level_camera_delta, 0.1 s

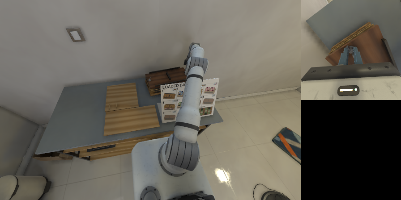R 339 628 802, 0 100 0, -23 0 -97, 14. Base. Head -10 53. Camera 755, 0 80 60, 100 0 0

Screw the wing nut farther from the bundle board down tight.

R499499499500504500493 B500500500
